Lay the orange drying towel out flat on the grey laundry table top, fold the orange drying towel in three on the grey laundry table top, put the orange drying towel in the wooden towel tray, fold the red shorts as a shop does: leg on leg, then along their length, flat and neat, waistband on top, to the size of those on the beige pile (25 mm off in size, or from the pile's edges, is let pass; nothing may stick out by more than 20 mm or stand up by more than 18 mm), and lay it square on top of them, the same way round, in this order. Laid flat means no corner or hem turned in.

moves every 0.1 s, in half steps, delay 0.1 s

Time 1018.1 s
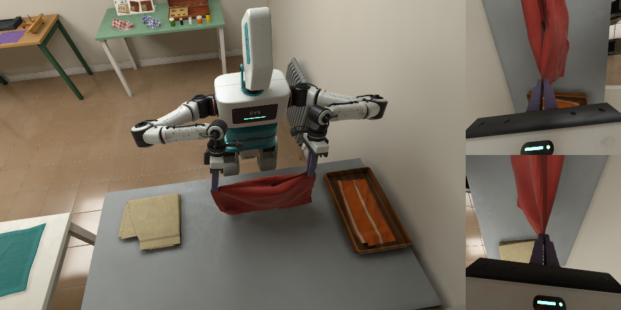C555 R472710354488591460510461408004e407664391 L572710367502593463490537592005e636669422

hold
hold
hold
hold
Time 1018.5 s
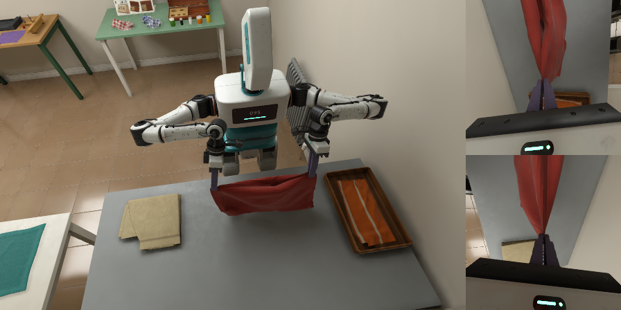C555 R472710354488591461509462408004e407664391 L572710367502593462491538592005e636669422

R500498500
hold
hold
R500498500
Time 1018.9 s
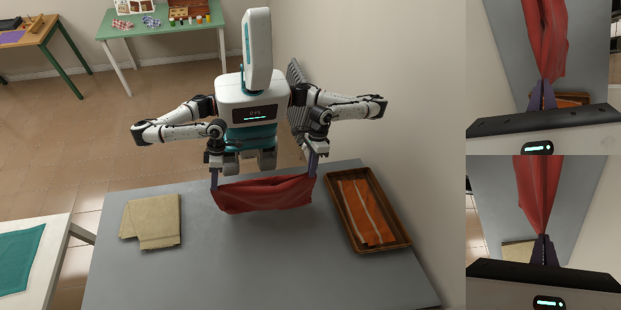C555 R472710354488591461510462408004e407664391 L572710367502593462490538592005e636669422

hold
hold
hold
hold
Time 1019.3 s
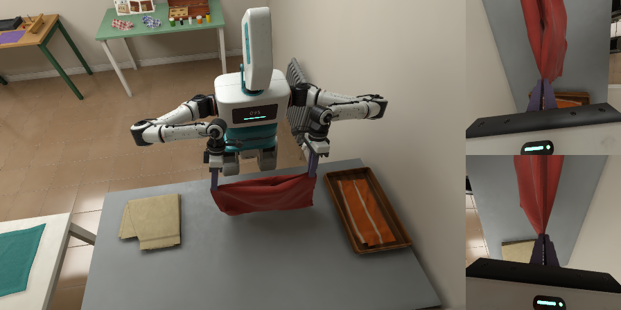C555 R472710354488591461510462408004e407664391 L572709367502593462490538592005e636669422

hold
hold
hold
hold
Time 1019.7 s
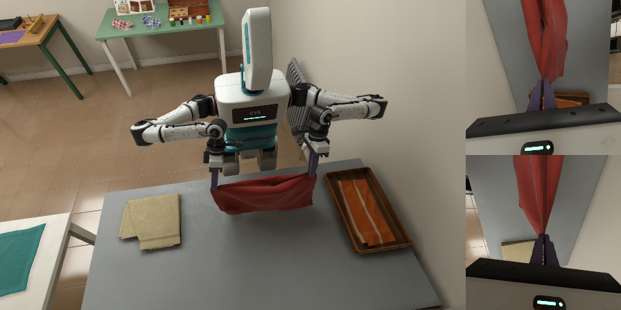C555 R472710354488591461510462408004e407664391 L572709367502593462490538592005e636669422

hold
hold
hold
hold
